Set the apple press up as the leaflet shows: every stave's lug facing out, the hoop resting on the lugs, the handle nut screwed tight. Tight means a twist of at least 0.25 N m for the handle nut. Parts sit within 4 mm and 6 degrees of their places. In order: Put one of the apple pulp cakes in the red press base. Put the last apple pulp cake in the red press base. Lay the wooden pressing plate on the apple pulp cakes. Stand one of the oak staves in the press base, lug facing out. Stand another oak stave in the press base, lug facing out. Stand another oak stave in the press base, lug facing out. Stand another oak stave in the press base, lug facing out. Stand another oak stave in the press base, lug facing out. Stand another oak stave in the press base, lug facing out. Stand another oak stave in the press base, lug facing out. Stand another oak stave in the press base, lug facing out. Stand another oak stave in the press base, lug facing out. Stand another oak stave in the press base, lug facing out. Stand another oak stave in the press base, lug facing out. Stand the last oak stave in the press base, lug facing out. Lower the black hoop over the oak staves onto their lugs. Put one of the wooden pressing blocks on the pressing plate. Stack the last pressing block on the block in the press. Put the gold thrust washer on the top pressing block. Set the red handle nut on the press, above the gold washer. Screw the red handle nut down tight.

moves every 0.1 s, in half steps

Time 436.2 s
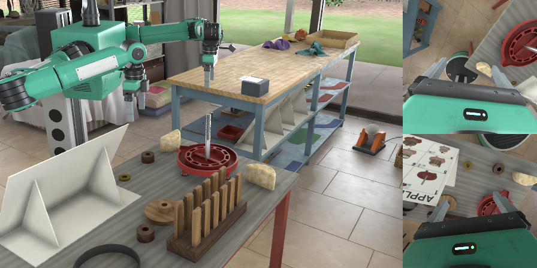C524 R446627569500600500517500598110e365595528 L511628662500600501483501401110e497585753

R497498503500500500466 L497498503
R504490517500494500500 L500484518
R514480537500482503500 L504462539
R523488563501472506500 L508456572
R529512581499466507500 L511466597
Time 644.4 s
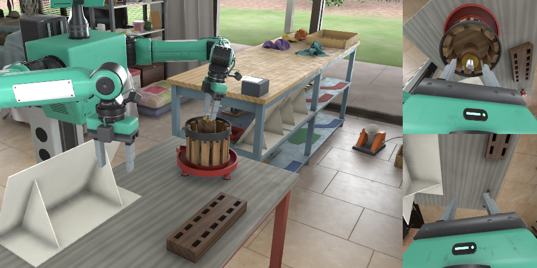C524 R450619462501600499595499468064e357577468 L510635590483598494534500406064e519596685

R504508471500538500500 L522430545502500495500
R502522470500538500500 L533444569501500492500
R504524471500538500500 L544462585501500492500
R502524475497538501500 L549478593502500495500
R504526476497538501500 L551484594502500495500
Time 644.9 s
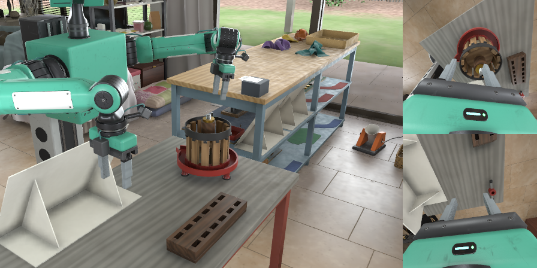C524 R451625454500600499578500437064e358578467 L520624610489599496534500406064e516590700

R504528476500538500500 L550488596503500493500e478494575
R502528475500538500500e513502499 L549490593503500493500e475494572
R502528475498538499500e515498500 L549490593503500493500
R504526476498538499500 L549492593503500493500
R501528477500538500500 L550494596503500493500
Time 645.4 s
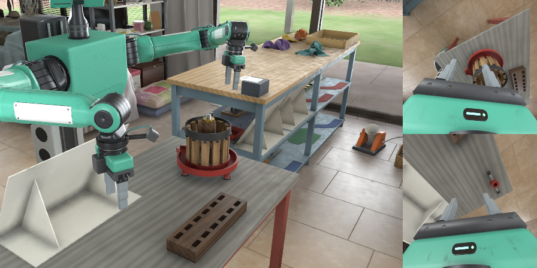C524 R452634446500600500552500414064e361579467 L534622634495600498534500406064e510590720

R502528475500538500500 L549494593502500495500
R502528475498538499500 L545492587502500495500
R502530475498538499500 L540490579502500495500
R501528477498536499500 L525492548502500495500
R501528477498536499500
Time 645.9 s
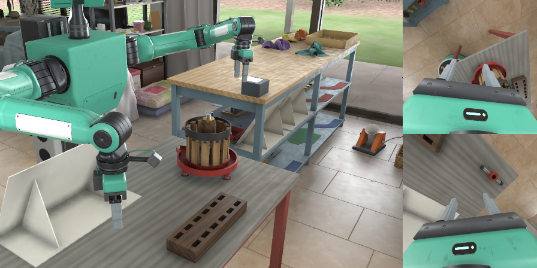C524 R453641440499600500523500403064e364581467 L543620652499600500534500406064e503591732

R502528475500538500500
R502530475500538500500 L498498499500500500500
R503530477498538499500
R501528478498538499500e520504500
R501528477498538499500e522502501
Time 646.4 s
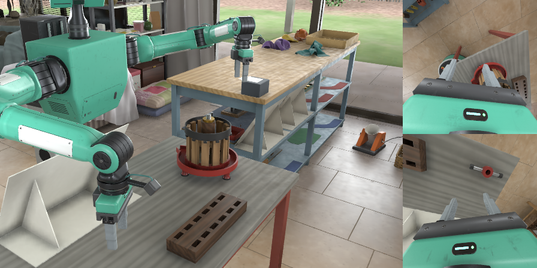C524 R454650433499600500484500401064e367583466 L543620652500600500533500406064e503591732

R502528475498538499500
R504530476500538500500
R501530477500538500500
R501528477498536499500
R501528477498536499500
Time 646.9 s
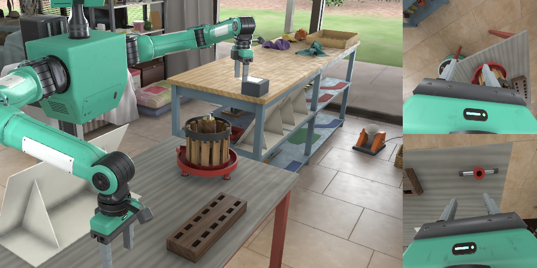C524 R455658426499600500452499412064e372585466 L543620652500600500533500406064e503591732

R501528477500538500500
R502528475498538499500
R504528476498538499500
R503526477498538499500
R501522478500538500500
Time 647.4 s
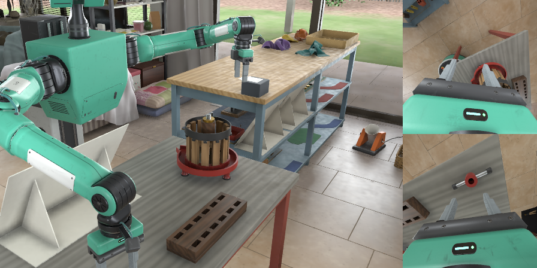C524 R457666419499600500424499435064e378589467 L543620652500600500533500406064e503591732

R501516483500536500500
R500512489498522499500
R499508493498508499500
R498504495
hold
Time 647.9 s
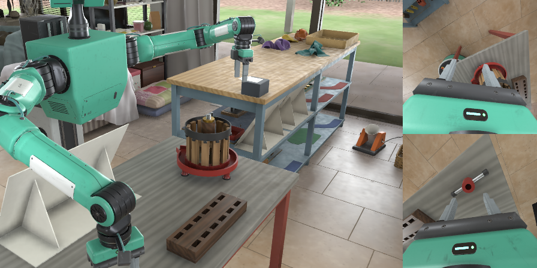C524 R457669416499600500416499446064e382591467 L543620652500600500533500406064e503591732

hold
hold
R504518495500498500500e524508506
R508540491500496500500
R510556487499494497500
R507560488
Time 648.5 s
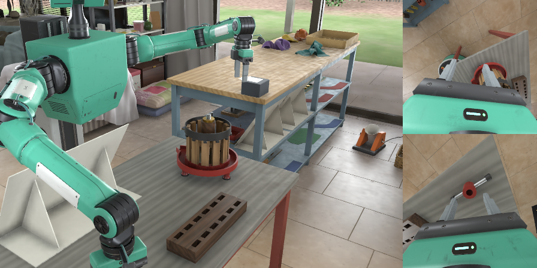C524 R459677415500600500417500444064e387595468 L543620652500600500533500406064e503591732

R502552495
R500536500500498500500 L497498503
R499518502
R499506502
hold
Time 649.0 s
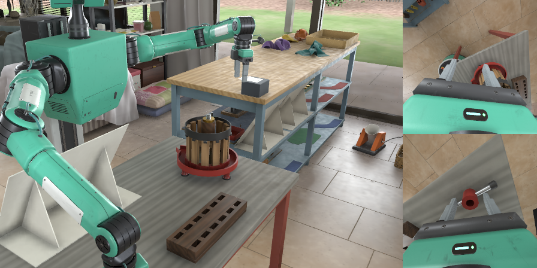C524 R459686413500600500418500442064e390600469 L543620652500600500533500406064e503591732

hold
hold
hold
R497498501
R496498500
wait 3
R498496504500500500460
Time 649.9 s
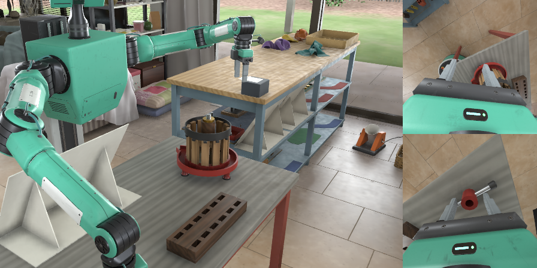C524 R459686413500600500418500442064e390600469 L543620652500600500533500406064e503591732

R498496504500500500460
R497498501498500499460
R497498501498500499463
hold
hold
